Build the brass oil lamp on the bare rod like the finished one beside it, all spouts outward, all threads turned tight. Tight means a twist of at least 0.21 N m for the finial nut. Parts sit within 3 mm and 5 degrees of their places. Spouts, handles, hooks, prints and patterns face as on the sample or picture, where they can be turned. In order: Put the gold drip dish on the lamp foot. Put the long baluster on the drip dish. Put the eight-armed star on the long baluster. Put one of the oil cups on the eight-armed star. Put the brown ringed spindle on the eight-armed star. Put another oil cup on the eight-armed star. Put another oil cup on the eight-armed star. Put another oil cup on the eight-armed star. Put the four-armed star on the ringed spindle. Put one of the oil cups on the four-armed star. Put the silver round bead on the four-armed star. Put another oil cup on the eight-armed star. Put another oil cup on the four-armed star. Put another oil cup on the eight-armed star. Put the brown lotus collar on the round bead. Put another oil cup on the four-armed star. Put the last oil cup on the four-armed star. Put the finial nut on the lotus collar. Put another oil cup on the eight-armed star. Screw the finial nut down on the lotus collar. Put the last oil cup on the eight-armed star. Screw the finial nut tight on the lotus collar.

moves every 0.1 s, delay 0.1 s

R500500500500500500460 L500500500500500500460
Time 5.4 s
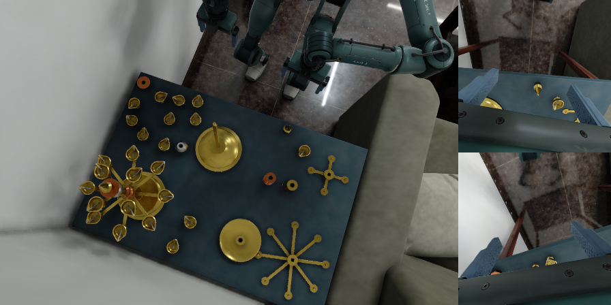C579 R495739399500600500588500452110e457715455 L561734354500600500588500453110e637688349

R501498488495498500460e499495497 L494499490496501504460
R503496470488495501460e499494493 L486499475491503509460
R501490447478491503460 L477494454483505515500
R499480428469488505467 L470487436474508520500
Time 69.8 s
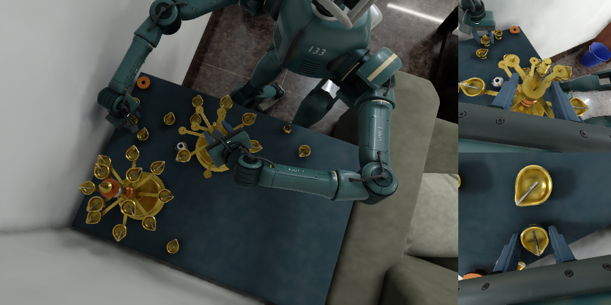C579 R415774335500600499434499425041e457709396 L493715311461564566587500550049e590685267

R500500500500500500490
R500500500500500500490
R500495500500500500490 L502497496
R500485500 L505491490
R505472498500498500500 L513486483500501500500
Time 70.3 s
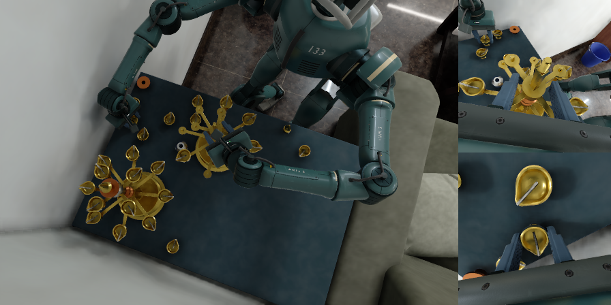C579 R415773335500600499434499425040e457708397 L494714310462564566587500550049e591684267

R513461495500496500500 L522484477499502500500
R521454492500494500500 L534491475498505499500
R528451490500493500500 L544505478498509499500e530504496
R532451489500493500500 L550517485498511498500
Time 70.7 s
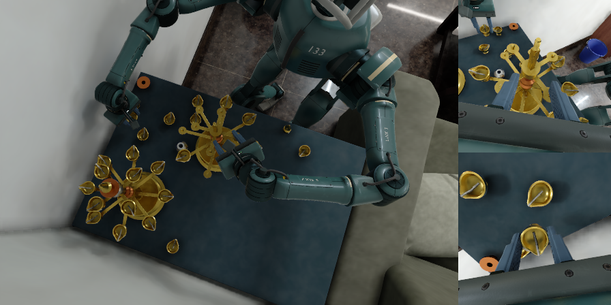C579 R420758333500600499438499421040e456701399 L503709301464565567588501547049e597685265

R534452489500492499500 L553524492497512498500
R535453488500492499500 L554528498496512499505
R535453488500492500500 L554529503497513499500
R535452488500492500500e510473491 L552530505497513499500
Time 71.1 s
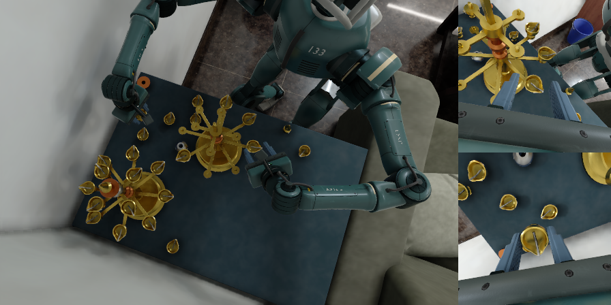C579 R435737328500600498448499415040e458690400 L526718297477569569595501531052e613690264

R534453488501492500500 L549533507497512499500
R536453488501492500500 L548537507497512499500
R538457487500492499500 L545540507497513499500
R543463486500492499500 L542542507496513499500
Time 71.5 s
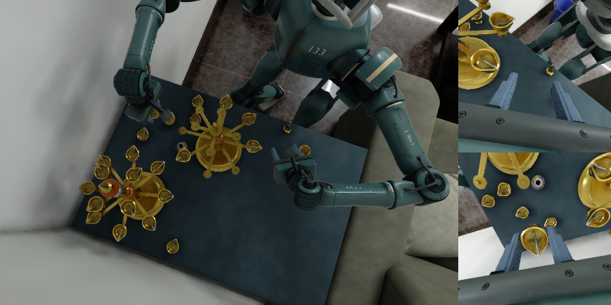C579 R451716323500600499459499409040e463679395 L548733299490572568599501513054e628697266

R548471484500492500500 L540543507496512499500
R547483484500493500500 L536543506497511500500
R543497486500494500500 L529541506498510500500
R531509490500496499500 L520534506498507500500e507505504
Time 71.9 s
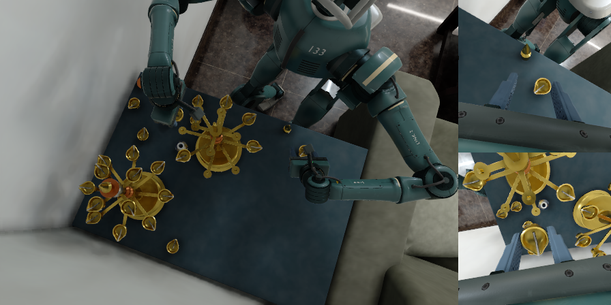C579 R473703316500600499471500404040e471672386 L567754302503576565600501493054e640704270

R516515495 L511525505e503502502
R506514498 L505515504499501500500
R501507499 L501506501
hold
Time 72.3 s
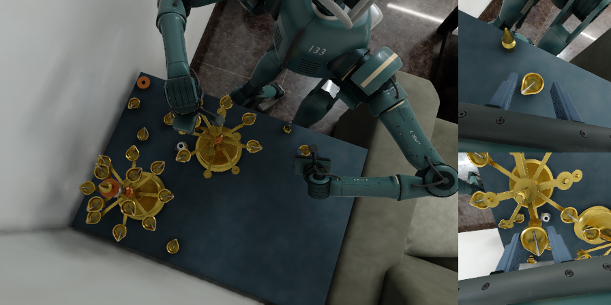C579 R479708314501600500473500404040e471674385 L571764304507577564599501488054e641705270

hold
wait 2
R500504500
R500509500
R499511500
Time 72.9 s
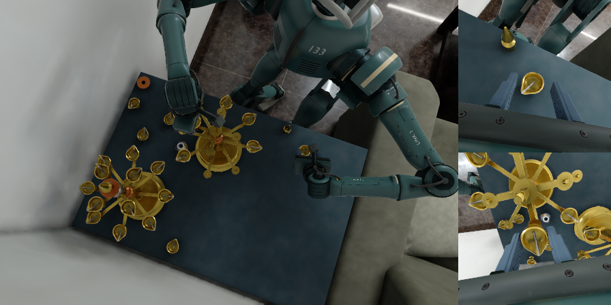C579 R479709314501600499473500404040e471674385 L571764304506577563599501488054e641705270

R499509500
R500505501
hold
R500500500
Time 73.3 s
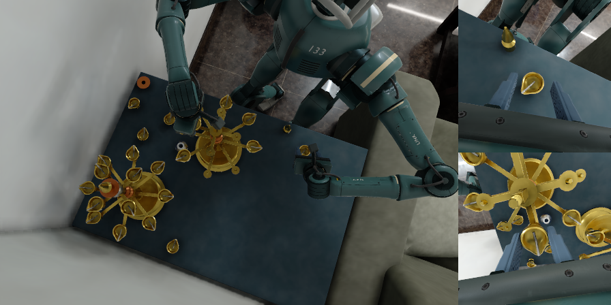C579 R479713314501600499473500404040e469676386 L571764304506577563599501489054e641705270

hold
R500500500500500500514
R500500500
hold
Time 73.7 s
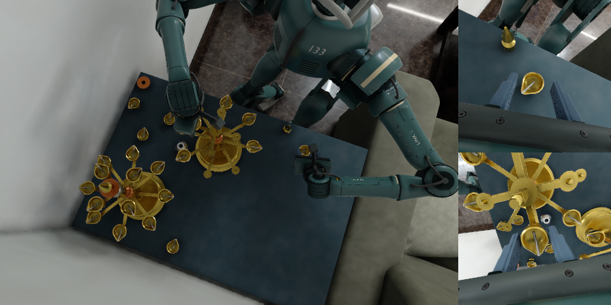C579 R479713314501600499473500404053e469676386 L571764304506577563599501489054e641705270

hold
R500498500
R500490500
R499480501
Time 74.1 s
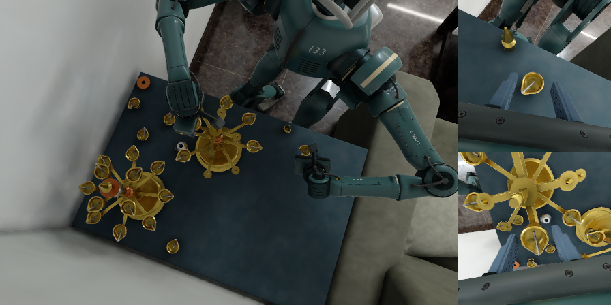C579 R479712314501600499473500404054e469676386 L571764304506577563599501489054e641705270

R495475508499502497500
R489478516498504493500
R481493527496507489500
R477510535495509486500e471516546
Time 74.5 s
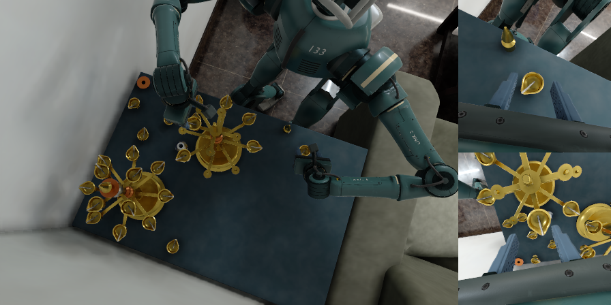C579 R476703319508600497469499405054e469673389 L571764304506577563599501489054e641705270

R477528536494510484500e470527552
R480541529493510483504e473537549
R484551514493510482500e480541539
R488555499492510483500
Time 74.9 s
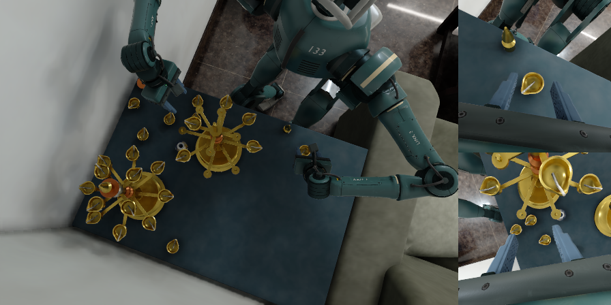C579 R466716332530594484455499411058e456685410 L571764304506577563599501489054e641706270

R490556486491510484500
R489553477490511485500
R489553471489511485500
R491551468489510485500
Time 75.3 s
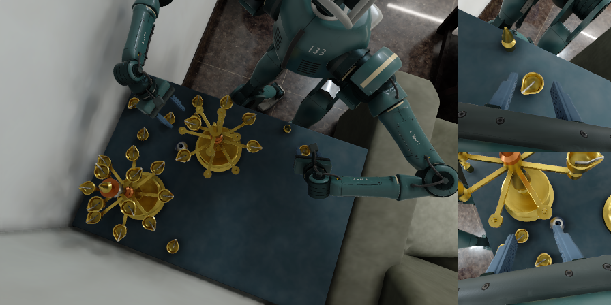C579 R461743323549578462440500420058e452707416 L571764304506577563599501489054e641705270

R494547469490509487500
R496542474491508490500
R500532482494506494500
R502521490497503498500
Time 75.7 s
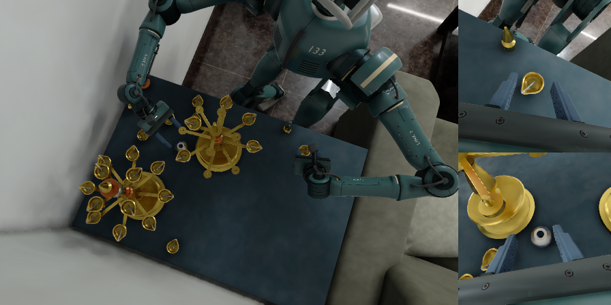C579 R458760313555565448431501427058e454719412 L571764304506577563599501489054e641705270

R502509495
R501503498
hold
hold
R501507498
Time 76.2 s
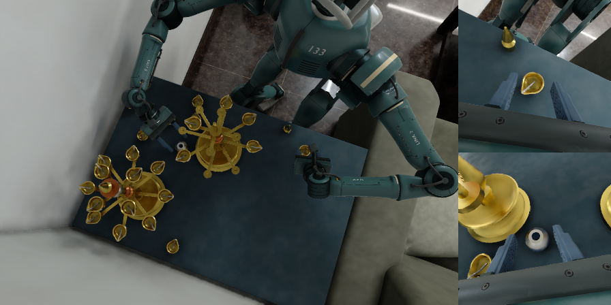C579 R459764311555564446430500428058e455723410 L571764304506577563599501489054e641705270

R503515497500499499500
R505519496
R505517496e502504494
R505515496e502503496
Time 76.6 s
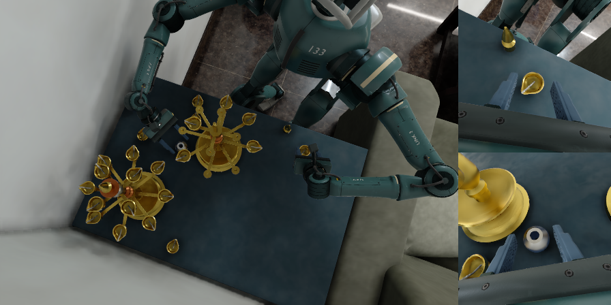C579 R460769310556563447431500428058e456725408 L571764304506577563599501489054e641705270

R503512497
R502508498
hold
R500500500
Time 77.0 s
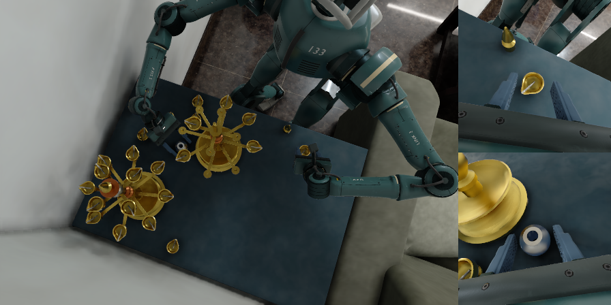C579 R462774309556563447431500428058e457727407 L571764304506577563599501488054e641705270

hold
R500500500500500500460
R500500500500500500460
R500500500500500500460
R500500500500500500460
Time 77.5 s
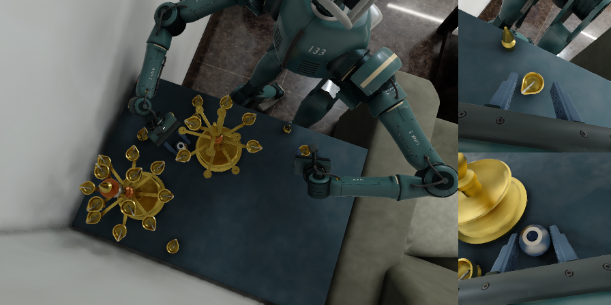C579 R462774309556563446431500428044e457727407 L571764304506577563599501489054e641705270

R500500500500500500490
R500500500500500500490
R500498500500500500490
R500489501
R498478503
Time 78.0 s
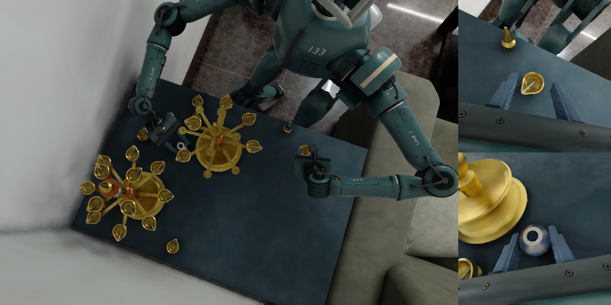C579 R462774309556563447431500428043e457727407 L571764304506577563599501489054e641705270

R494466512
R490458523
R486452530
R485449530500500500500
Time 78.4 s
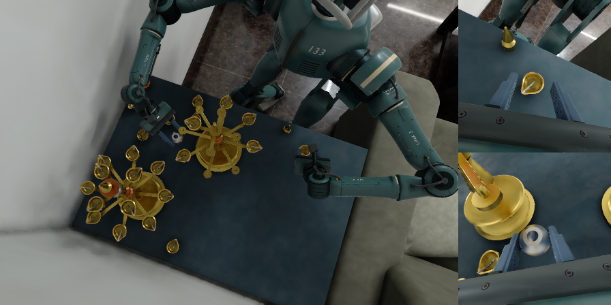C579 R459758316556564446431500428043e454721413 L571764304506577564599501489054e641705270

R489445517
R493442502500501500500
R498443486500503500500
R503444476500505500500e502471479
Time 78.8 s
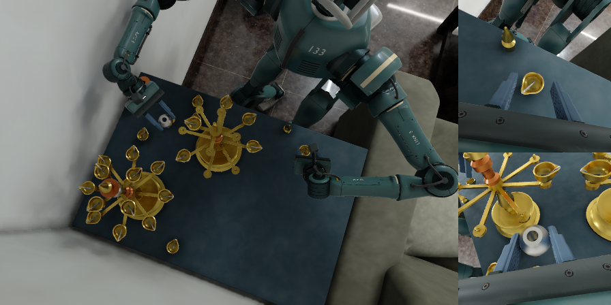C579 R455734321555564446430500429043e452711420 L571764304506577564599501489054e641705270

R508446469500506500500e504469475
R512447467500506500500
R518450468500506500500
R524450471499506500500
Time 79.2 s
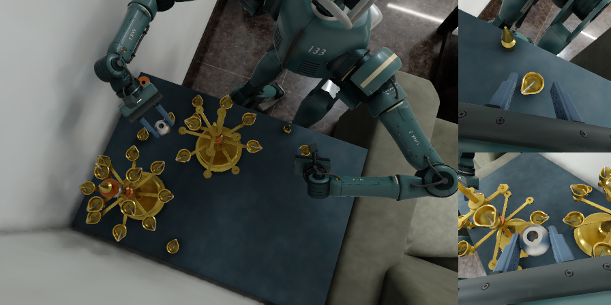C579 R460708306550564441423501436043e455695406 L571764304506577563599501488054e641705270

R531453479499506500500
R539456487500506500500
R546464498500506500500
R550472509499506499500
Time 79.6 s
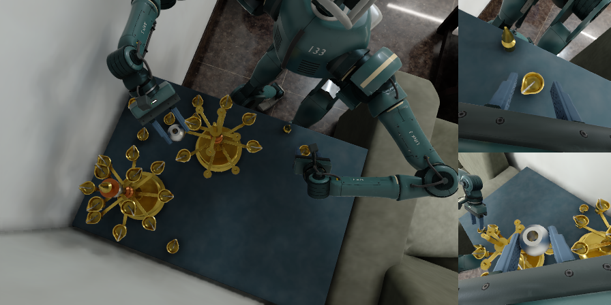C579 R474691300545564438418500442043e458687402 L571764304506577563599501488054e641705270

R548486517499505499500
R542499519500503499500e499489521
R527509513
R513513508500501500500
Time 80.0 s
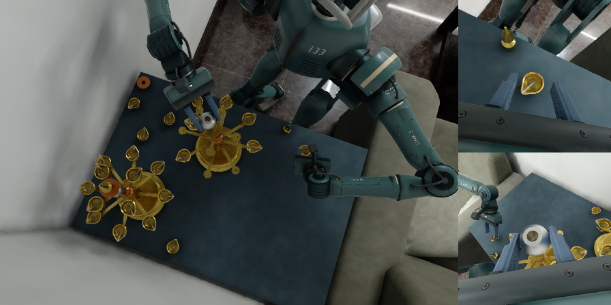C579 R495688307541563434415501448043e458680411 L571764304506577564599501489054e641706270

R504510503
hold
hold
R500500500
R500501500 L500501501
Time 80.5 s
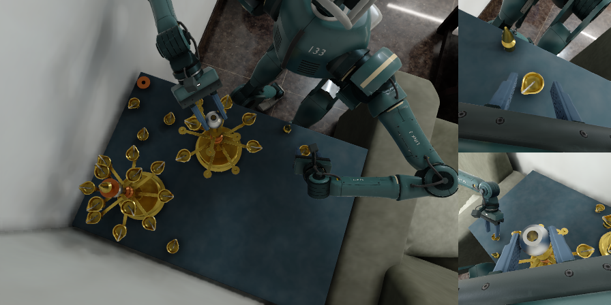C579 R496691308540563434414501448043e457680412 L571764304506577563599501489054e641706270

R500507500 L500507503
R499513500 L501514504
R499516500 L501517505
R500518500 L501518505
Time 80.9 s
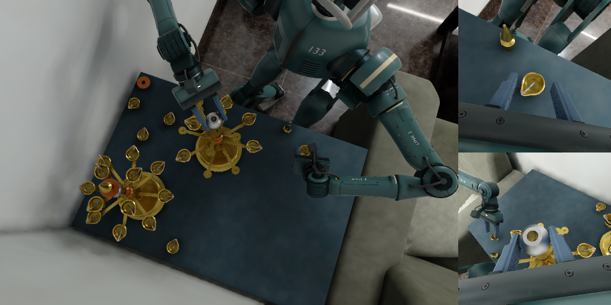C579 R495695308540563434414501448043e456683413 L571768305506577564599501489054e640707270

R500521500 L500516505e494501497
R500523500 L500512504e494498497
R500522500 L500507502500500500500e497499499
R500519500
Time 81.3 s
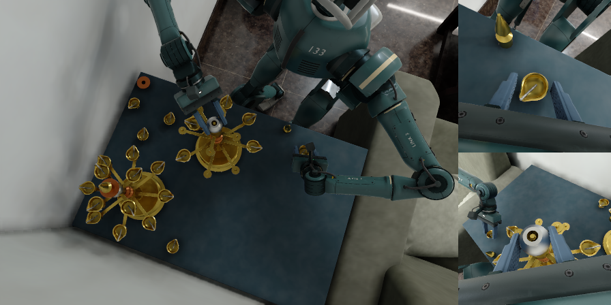C579 R495703307540563434414501448043e455686414 L571774307507577564599501488054e639707269

R500515500
R500511501
R500505501
R500502500
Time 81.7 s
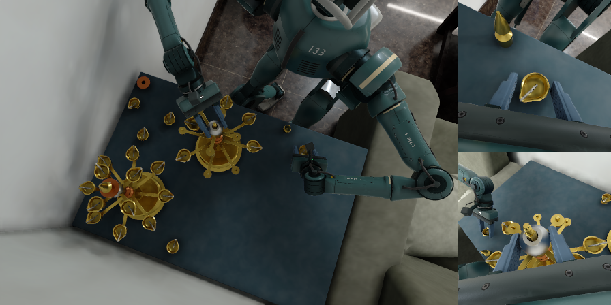C579 R495710307540563434414501448043e454689414 L571774307507577564599501488054e639707269

R500500500
hold
R500500500500500500515 L500500500500500500460
L500500500500500500460
L500500500500500500460
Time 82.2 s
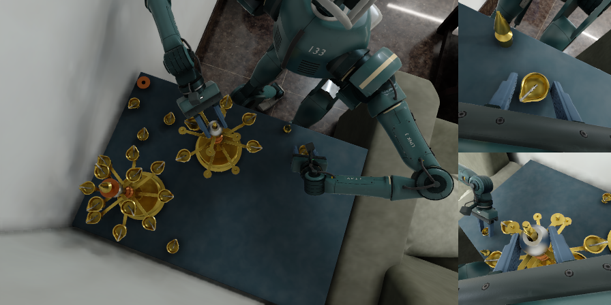C579 R495710307540563434414501448044e454689414 L571774307507577564599501488054e639707269

L500500500500500500460
L500500500500500500490
L500500500500500500490
R499499501 L500498500500500500490
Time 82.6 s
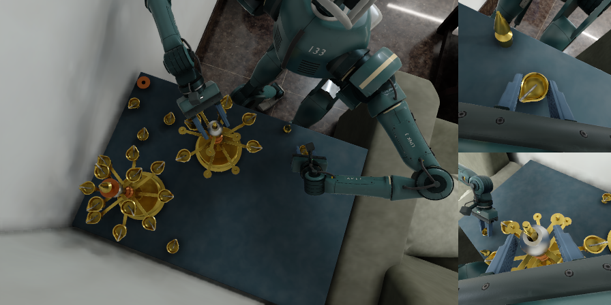C579 R495710307540563434414501448058e454689414 L571774307507577564599501488039e639707269

R495493507 L500490500
R489486515500501500500 L498479499
R477480524503508501500 L489467495500498500500
R464480529506515503500 L478460490500495499500
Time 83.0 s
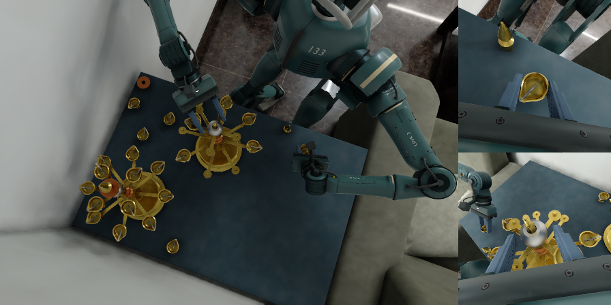C579 R492706312539564434413501450058e454689418 L570768307506577564599501489039e640706270

R451490529509521504500 L466461485501493499500
R442505525510526503496e505487526 L457466481501492500500
R439520518511528503500 L451469478500491501500
R441530513512527502500 L450471477500491500500e461486490
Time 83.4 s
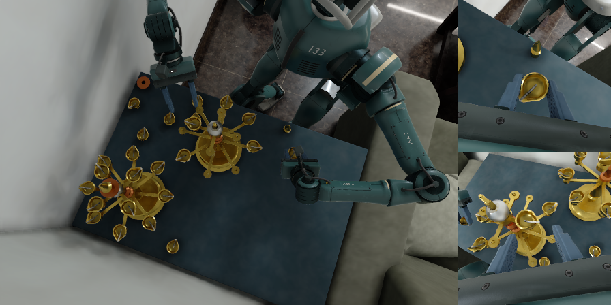C579 R467706325509575435401501487054e456682432 L552750299499577564600501501039e628701265

R444538510512527500500 L450472477500491500500e462483493
R447542510511527500500 L450471477500491501500
R451545511511527499500 L451470479500492501500
R453545513511527497500 L450470481500492500500
